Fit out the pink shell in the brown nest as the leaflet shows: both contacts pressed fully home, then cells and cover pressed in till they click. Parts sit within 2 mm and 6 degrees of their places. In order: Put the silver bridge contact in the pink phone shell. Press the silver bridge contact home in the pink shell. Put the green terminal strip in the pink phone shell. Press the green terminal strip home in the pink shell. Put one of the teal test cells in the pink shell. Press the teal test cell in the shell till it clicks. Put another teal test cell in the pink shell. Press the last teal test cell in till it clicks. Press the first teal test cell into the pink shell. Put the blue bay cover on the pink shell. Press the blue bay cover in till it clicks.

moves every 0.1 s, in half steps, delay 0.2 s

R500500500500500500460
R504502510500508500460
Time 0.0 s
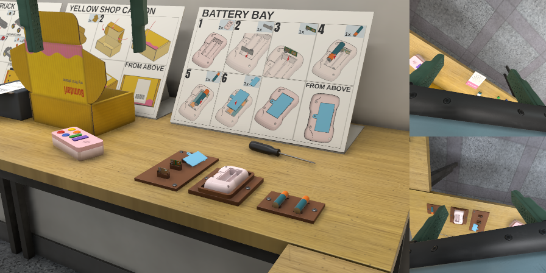C521 R468522377500600500401500511110e489482305 L375524428499600499401500512110e300482421

R508504523500520500460
R514518546500534500460
R522538571500546500460
R527562591500546500472
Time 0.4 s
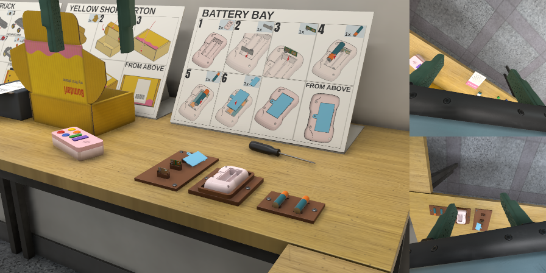C521 R469523381500600500402500521068e489480307 L375524427499600499401500512110e300482421

R531582602502542500500
R534594604502528498500
R533602602502514498500e505498613
R531606598502504500500e497502614
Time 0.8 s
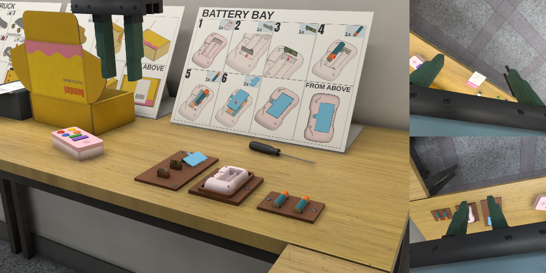C521 R474537400500600499414500551032e490474323 L375524428499600499401499512110e300482421

R528608595e497518614
R524610585e499534606
R518600562
R513584538
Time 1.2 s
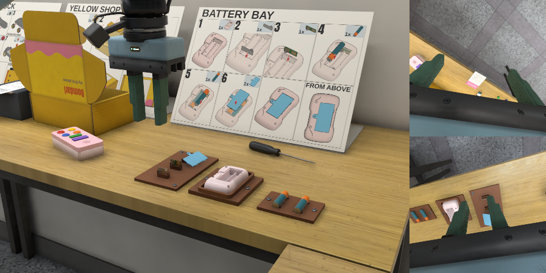C521 R480559421500600499416501554032e489476348 L375524428499600499401500513110e300482421

R505560519
R501536506
R500516500
hold
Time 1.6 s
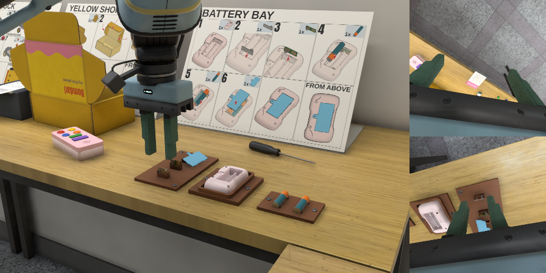C521 R482575429500600499416500554032e489483362 L375524428499600499401500513110e300482421

hold
hold
R501504504500498502500
R501510508499496504500
R501518508
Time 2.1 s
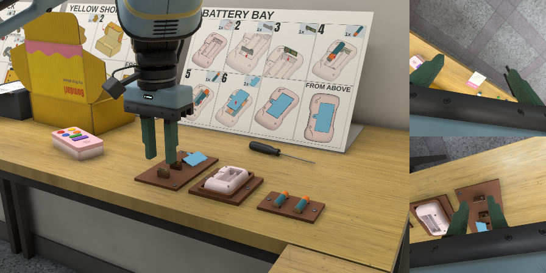C521 R482577428500600500416500554032e490484362 L375524428499600499401500513110e300482421

R501522506500498502500
R500518502
R500512500500500502500
R500506500
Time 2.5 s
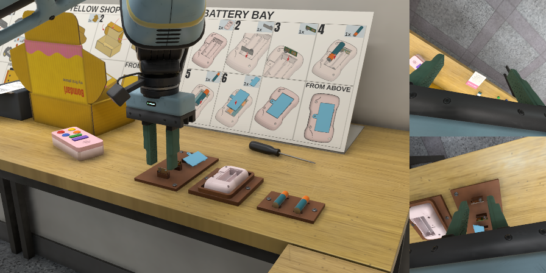C521 R482581430498600500415498552032e490486364 L375524428499600499401500512110e300482421

hold
hold
R500500500500500500468
hold
hold
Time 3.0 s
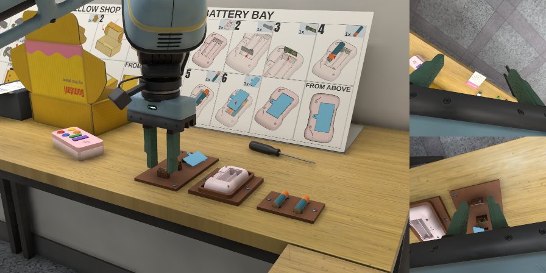C521 R482582430497600500415498552032e490487365 L375524428499600499401500513110e300482421

hold
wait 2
R500492500
R500482500
R502470500
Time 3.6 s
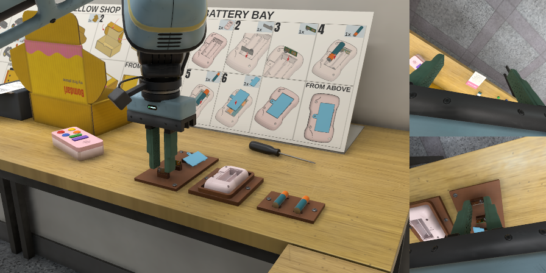C521 R482582430497600500415498552022e490487365 L375524428499600499401500513110e300482421

R504464499500496500500
R510468496500486500500
R517476491502470502500
R526488486503444504500
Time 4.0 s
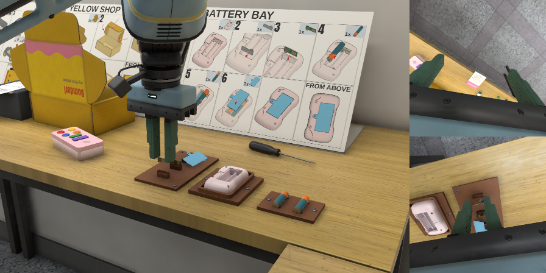C521 R483576430497600500414497551022e491485362 L375524428499600499401500513110e300482421

R534498482505420503500e525526465
R539502479506406501500
R541502479508398501500
R541502477509396503500
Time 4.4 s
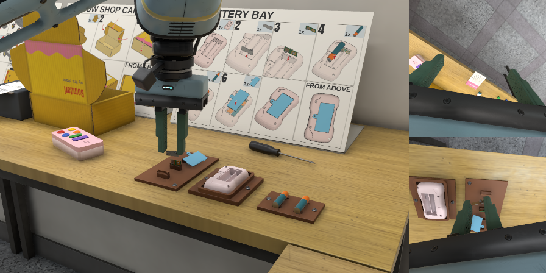C521 R488573427495600501401495515022e495489356 L375524428500600499401500513110e300482421

R543502477509398503500
R543502477508398501500
R543500479510398500500
R537500480512396500500
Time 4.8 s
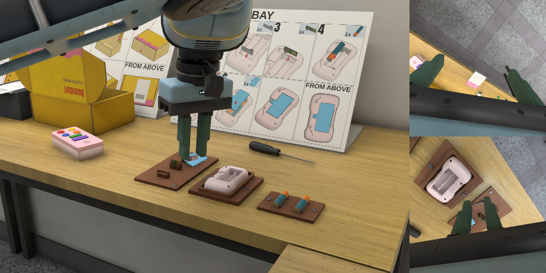C521 R497573423491600503418495443022e500498347 L375524428500600499401500513110e300482421

R535502480512394498500
R528502485512394498500
R521500490512394498500
R511502494512394496500
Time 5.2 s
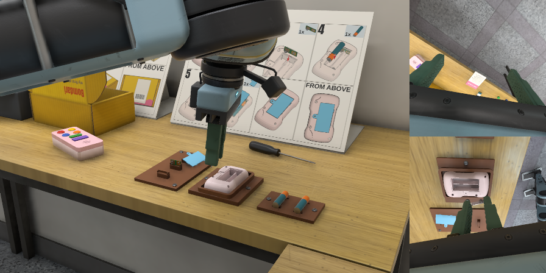C521 R505573418489599504481502402022e503506340 L375524428500600499401500513110e300482421

R506502497512396496500
R502508498512408496500
R500518498510424496500
R500520500506448497500
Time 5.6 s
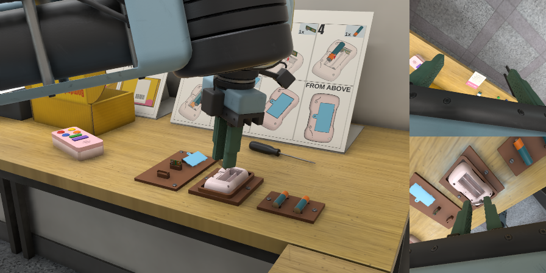C521 R509573417488599504555510417022e504509339 L375524428499600499401500512110e300482421

R500516500504472499500
R498510500502488500500
hold
R500500500
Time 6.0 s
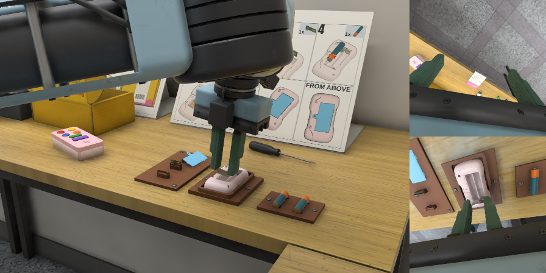C521 R509577416488599504584513447022e504510339 L375524428499600499401500513110e300482421

hold
hold
R502502500501500496500
R502506502504500489500
R500508502
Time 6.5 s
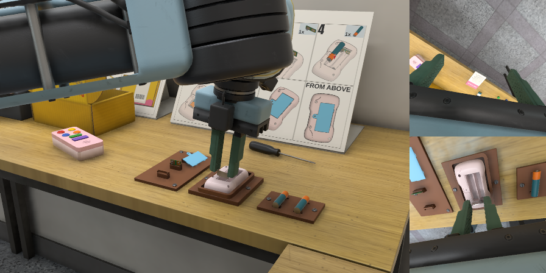C521 R509578416488599504585512448022e504510339 L375524428499600499401500513110e300482421

R500506500
R502504500
R504502497500500498500
R504502497494500491500
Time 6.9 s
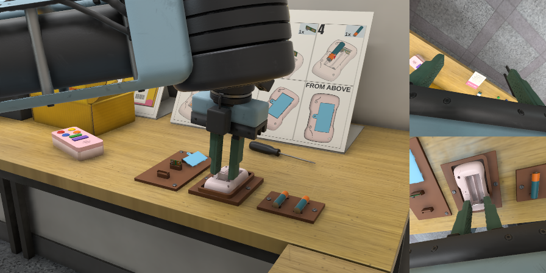C521 R509579417493600506585510448022e504511338 L375524428499600499401500513110e300482421

R500502500489500486500
R498500500492500487500
R498500498497500492500
R497500496
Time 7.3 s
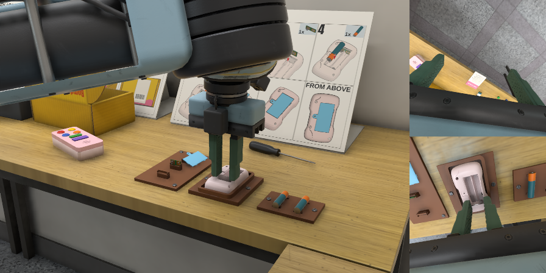C521 R509579416500600502585501448022e504509340 L375524428499600499401500512110e300482421

R497500496
R498500498
hold
R500504500
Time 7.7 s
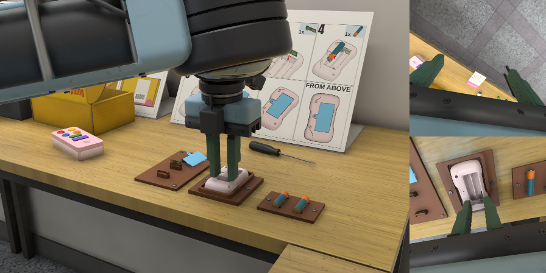C521 R509579416502600501585499448022e504508340 L375524428499600499401500513110e300482421

hold
R500504500
hold
hold
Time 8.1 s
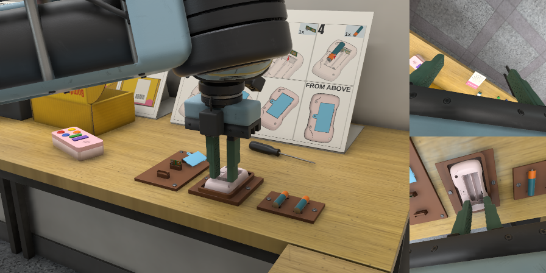C521 R509580416502600501585499448022e504509340 L375524428499600499401500513110e300482421

hold
R500500500500500500510
R500500500500500500507
hold
hold
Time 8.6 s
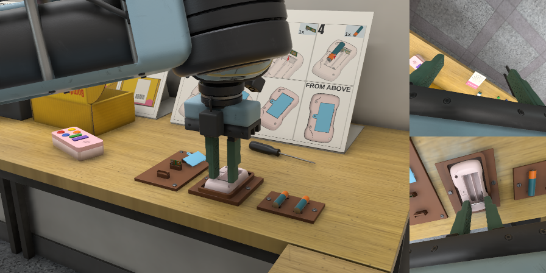C521 R509580416502600501585499448031e504509340 L375524428499600499401500513110e300482421

R500498500
R500496500
R500494500
R503492506
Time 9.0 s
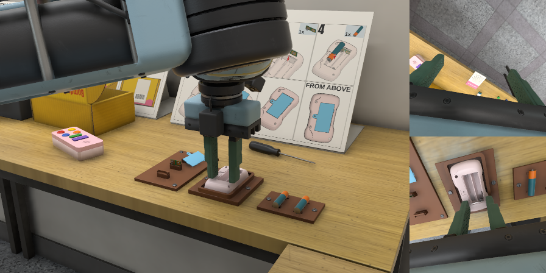C521 R509580416502600501585499448029e504509340 L375524428499600499401500513110e300482421

R506494509
R506496509
R505498507
hold
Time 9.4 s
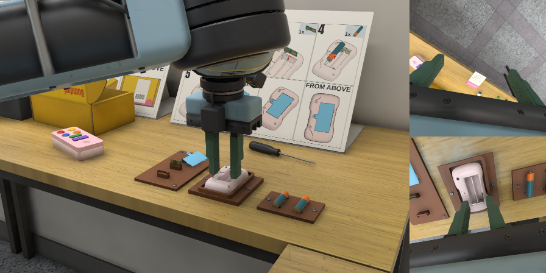C521 R509579417502600501585499448029e504508341 L375524428499600499401500513110e300482421

hold
hold
R498502502502498502471
hold
R500506500
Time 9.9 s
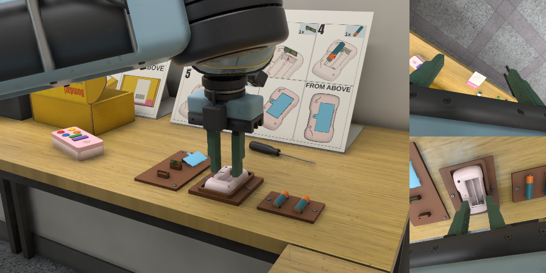C521 R510578418502600501585499448029e503507342 L375524428499600499401500513110e300482421

R500510500
R500512500
R500510500
R500508500
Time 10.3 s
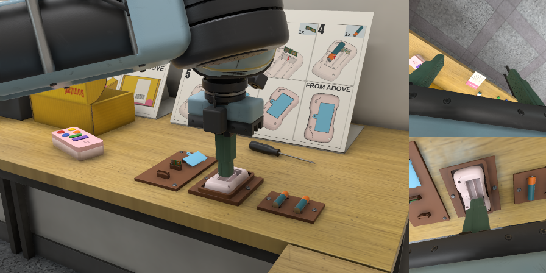C521 R510580418501600502586500449000e503507342 L375524428499600499401500513110e300482421

R500508498
R500508498500498500500
R500510498
R500510500
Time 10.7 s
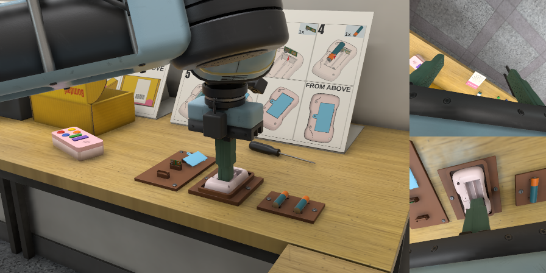C521 R510582418501600502586500449000e503508342 L375524428499600499401500513110e300482421

R500514498
R500518498
R499522496
R499524496
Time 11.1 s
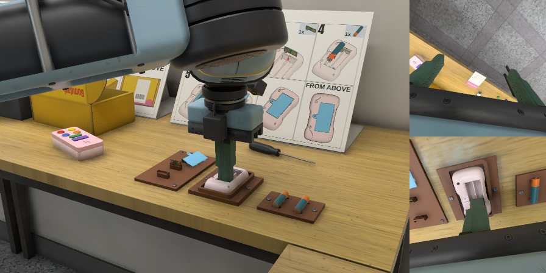C521 R510582418501600502586500450000e503508342 L375524427500600499401500513110e300482421

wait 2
R500510498
R500498500
R500490502
R500488502
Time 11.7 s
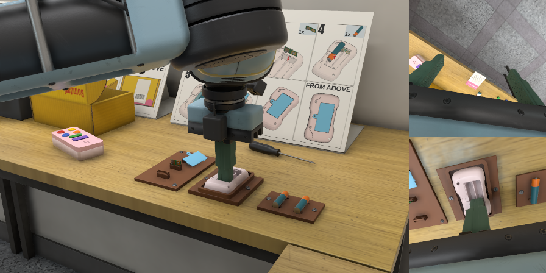C521 R510582418501600502586500450000e503508343 L375524428499600499401500512110e300482421

R498494500500502500500
R498502498
R500506498500502500500
R502506498
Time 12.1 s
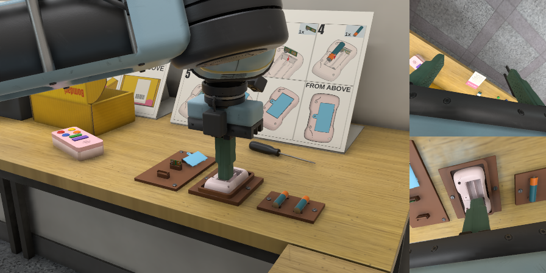C521 R509581418501600502586500449000e503507342 L375524428499600499401500512110e300482421

R500508498
R500512498
R500514498
R499514496
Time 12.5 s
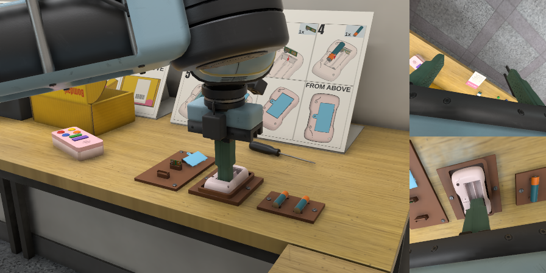C521 R509582418501600502586500448000e503508342 L375524428499600499401500512110e300482421

R499518496
R499522496
R499524494
hold
hold
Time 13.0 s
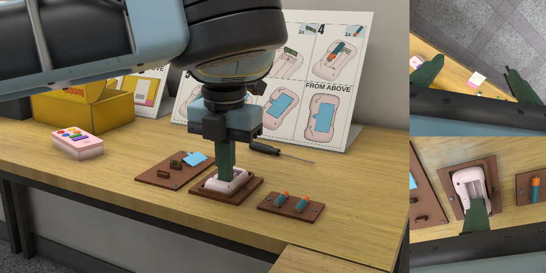C521 R510582418502600503586500448000e503508342 L375524427500600499401500513110e300482421

R499510496
R500498498
R500492500
R500488500
R500492500
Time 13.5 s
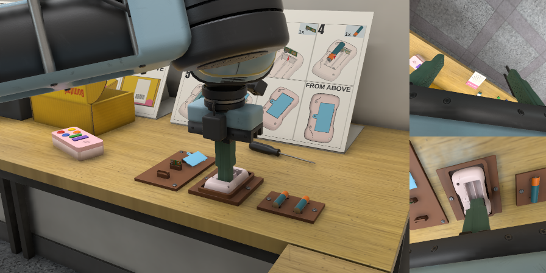C521 R510582418501600502586500448000e503508342 L375524428499600499401500512110e300482421

R500500500
R500506500
R500508500
R500508498
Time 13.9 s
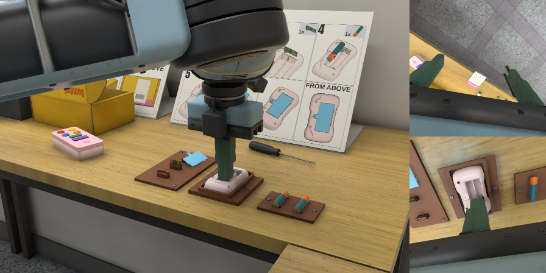C521 R510581418501600502586500448000e503508342 L375524428499600499401500513110e300482421

R500512498
R500516498
R499522496
R501526496
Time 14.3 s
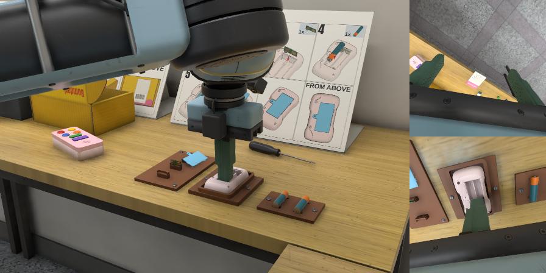C521 R509581418501600502586500448000e503508342 L375524427500600499401500513110e300482421

R501528496
hold
hold
hold
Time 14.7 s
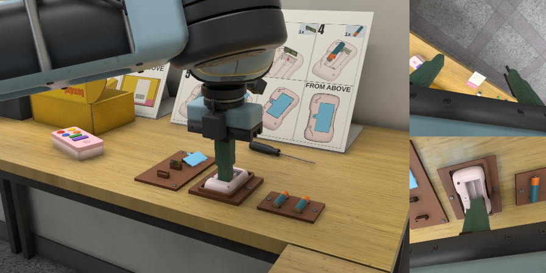C521 R509582418501600503586500448000e503508342 L375524427500600499401500513110e300482421

R499520496
R500508498
R500492498
R498474500
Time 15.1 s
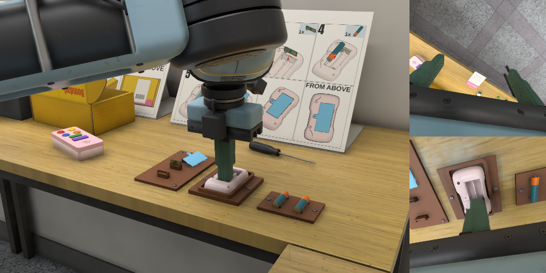C521 R509582418501600502586500448000e503508342 L375524427500600499401500513110e300482421

R489460510
R479460522
R465472536
R453486548500500500532
